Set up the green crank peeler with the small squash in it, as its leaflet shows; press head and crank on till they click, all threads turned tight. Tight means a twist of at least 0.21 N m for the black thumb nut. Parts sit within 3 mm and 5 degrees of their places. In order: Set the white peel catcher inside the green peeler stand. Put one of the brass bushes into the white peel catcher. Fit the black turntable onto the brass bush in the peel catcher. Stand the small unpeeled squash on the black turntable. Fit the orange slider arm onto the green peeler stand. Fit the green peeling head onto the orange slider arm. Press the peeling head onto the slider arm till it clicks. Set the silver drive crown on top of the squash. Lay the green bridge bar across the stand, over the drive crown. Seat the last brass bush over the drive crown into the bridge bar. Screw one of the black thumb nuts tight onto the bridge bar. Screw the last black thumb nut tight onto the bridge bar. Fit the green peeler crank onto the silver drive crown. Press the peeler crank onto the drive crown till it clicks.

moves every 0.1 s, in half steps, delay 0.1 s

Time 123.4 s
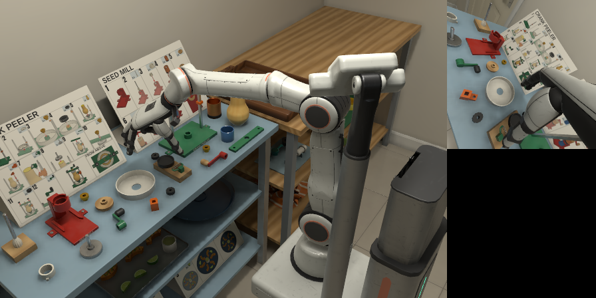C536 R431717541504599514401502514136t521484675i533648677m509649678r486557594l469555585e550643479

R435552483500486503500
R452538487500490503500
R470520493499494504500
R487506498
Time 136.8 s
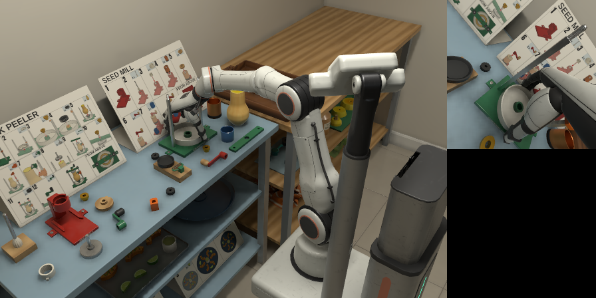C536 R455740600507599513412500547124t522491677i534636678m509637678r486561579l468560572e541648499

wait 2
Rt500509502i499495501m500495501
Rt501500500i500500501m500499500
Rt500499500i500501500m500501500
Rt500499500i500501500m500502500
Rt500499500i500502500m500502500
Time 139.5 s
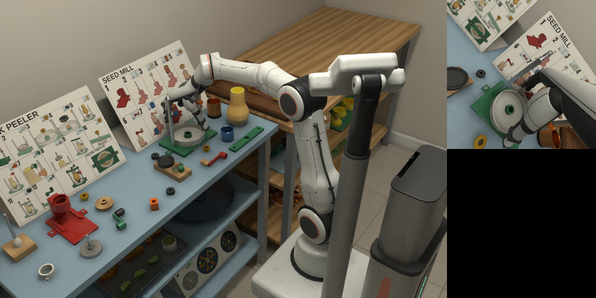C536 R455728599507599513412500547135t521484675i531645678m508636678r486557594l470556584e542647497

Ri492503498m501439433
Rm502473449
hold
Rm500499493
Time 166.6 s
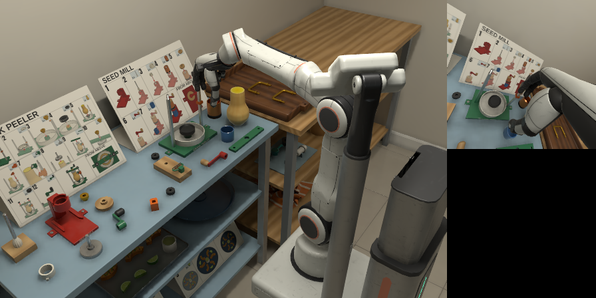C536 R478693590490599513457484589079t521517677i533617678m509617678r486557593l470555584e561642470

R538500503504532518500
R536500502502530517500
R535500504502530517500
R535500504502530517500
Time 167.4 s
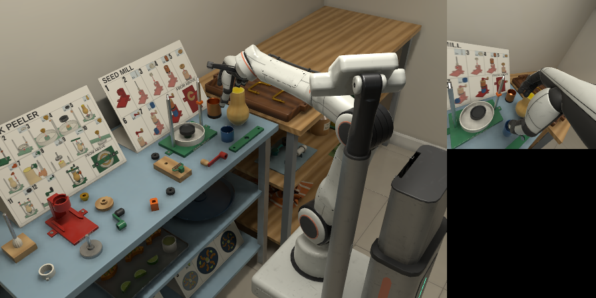C536 R492693592471592526508475596080t521516677i533617678m509617678r486557594l470555585e570644457

R534502501501532516500
R536502502501532518500
R535502504501532518500
R535502504501534518500
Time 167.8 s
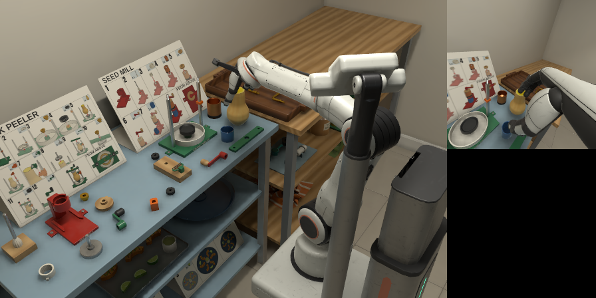C536 R500693593464586536537477590080t521516677i533617678m509617678r486557594l470555585e573646453

R533502502501534518500
R533502502501532518500
R533504502501532518500
R534506505501534518500
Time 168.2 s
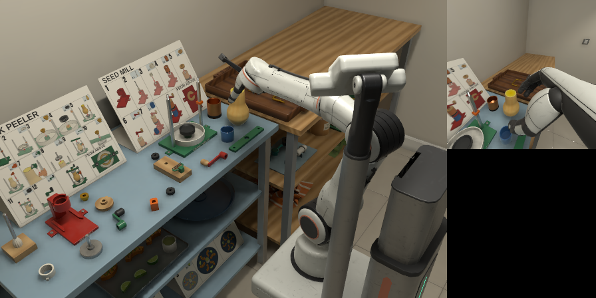C536 R508693594462580547561484577080t521516677i533617678m509617678r486557594l470555585e574646451

R530510510502532517500
R529516514501532518500
R526526522501532518500
R522536531501532518500
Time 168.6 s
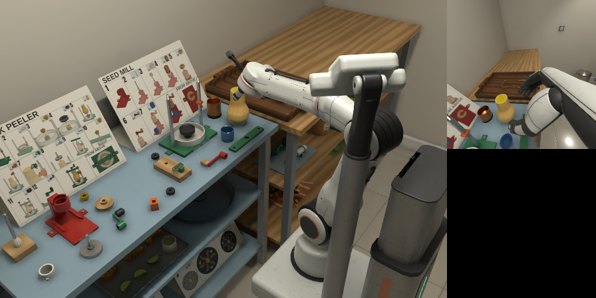C536 R513695596463574556578492562080t521516677i533617678m509617678r486557594l470555585e574646453

R510548543502526514500
R500558553501516508500
R493550545500508503500
R494534531
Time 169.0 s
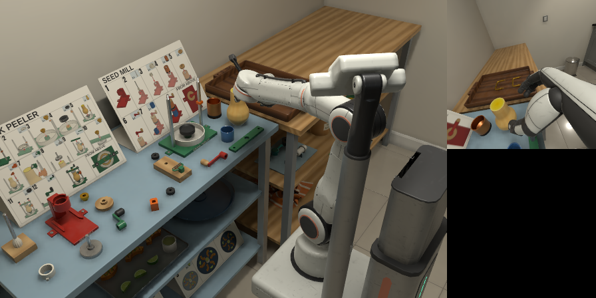C536 R515706607465570562587500549080t521516677i533617678m509617678r486557594l470555585e567643462

R496512515
hold
hold
R500500497
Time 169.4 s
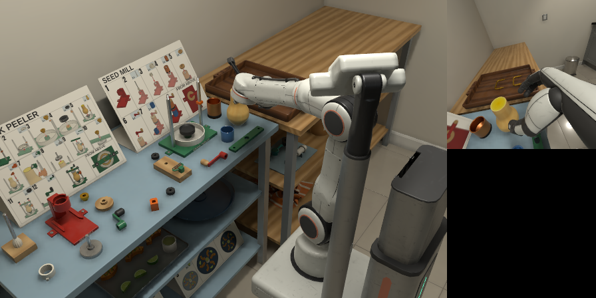C536 R514709610466570563588499548080t521516677i533617678m509617678r486557594l470555585e563642467

hold
R497500508
R492502517
R484506528
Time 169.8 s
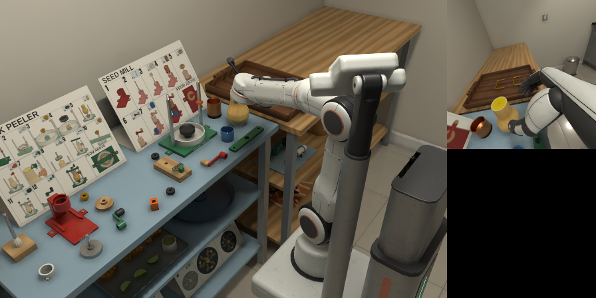C536 R514709611466570563588499548080t521516677i533617678m509617678r486557594l470555585e563642467

R477508538
R475508544
R475508544
R478510536
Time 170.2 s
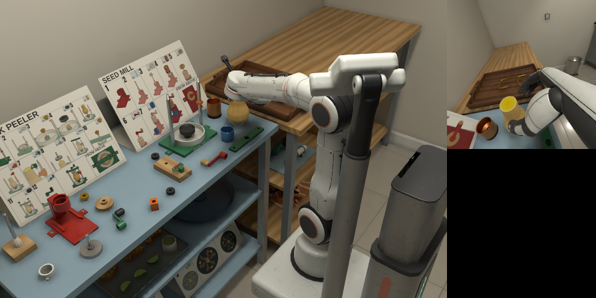C536 R509711619466570562588499548080t521516677i533617678m509617678r486557594l470555585e558642475

R484514528t500502500i500498500m500498500
R490516517t500505500i500495500m500495500
R494514511m500495500
R496508505t500505500i500495500m500495500
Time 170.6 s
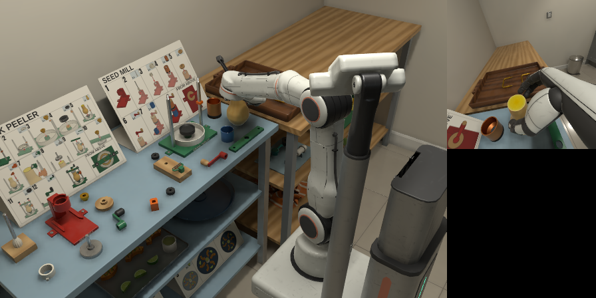C536 R505715625466570563588499548074t521518677i533614678m509614678r486557594l470555585e553643482

Rt500504500i500495500m500495500
Rt500504500i500495500m500495500
Rt500504500i500495500m500495500
Rt500504500i500495500m500495500
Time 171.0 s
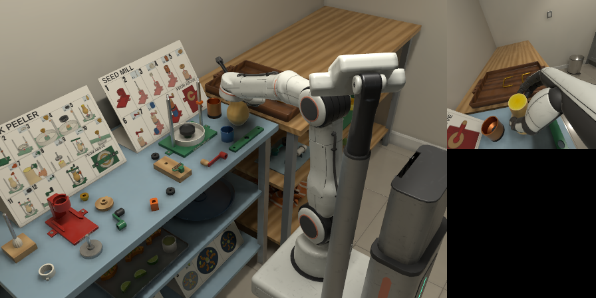C536 R505716625466570563588499548063t522523677i533608678m509607678r486557594l470555585e553643483

Rt500504500i500494500m500495500
Rt500504500i500494500m500495500
Rt500504500i500494500m500499500
Rt500505500i500499500
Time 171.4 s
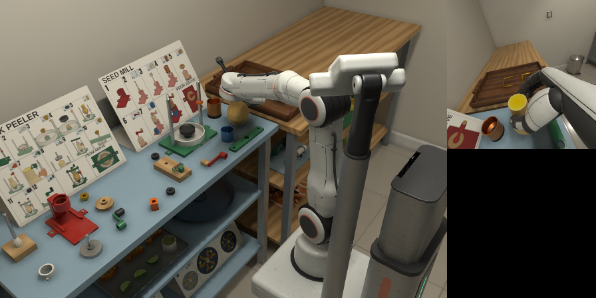C536 R505716625466570563588499548053t522528677i534601678m509602678r486557594l470555585e553643483

Rt500507499i500496499m500496499r500500499l501500499
Rt501516497i499492498m500491497r500500496l501501496
Rt501523495i498486497m500486496
Rt502524495r500500496l501501496
Rt502525494i499485497m499486496r500500496l501501497
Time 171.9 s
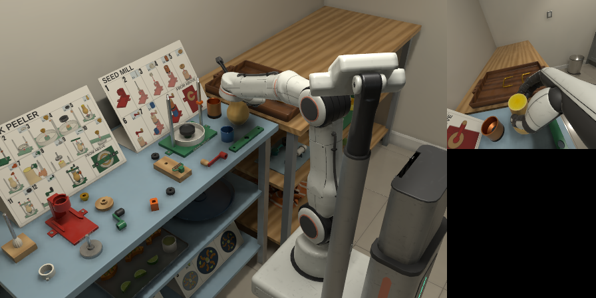C536 R505716625466570563588499548049t522530677i533600678m509601678r486557590l470556581e553643483

Ri499486497r500500496l501501497
R501490498r500501496l500501497
R500476497r500501496l500500497
R494460488500498500500r500501496l500501497
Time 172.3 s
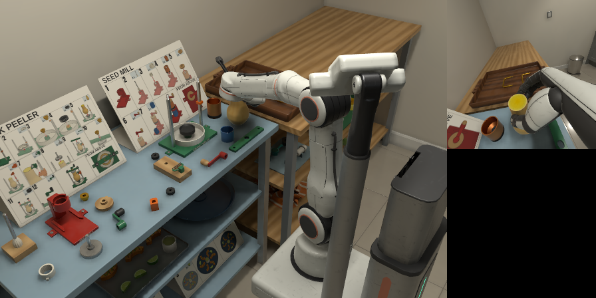C536 R505715625466570562588499548049t521530677i534599678m508601678r486558586l470558577e553643483

R485450474500494500500
R475442454500490500500r499501497l500501497
R465438436500488500500
R458444423500486500500r499502498l500501498
